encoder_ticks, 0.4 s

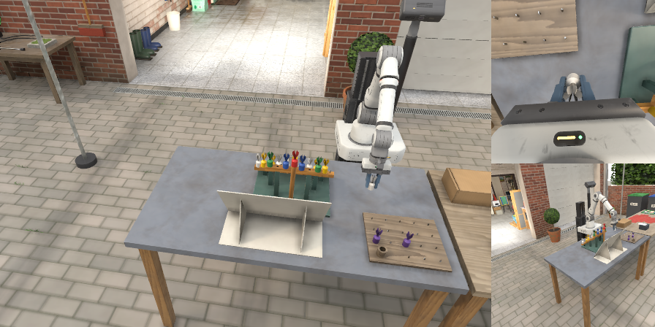R joints 7 20 113 1 40 -5, 552 -54 131, 13 0 -99, -5 -100 -1, 25. Torso joints 422. Base. Camera 1704 -461 1126, -78 -10 -62, -12 99 -1
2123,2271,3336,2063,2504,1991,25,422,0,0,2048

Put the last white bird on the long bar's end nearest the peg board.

2251,2192,3430,2083,2494,1850,17,422,0,0,2048
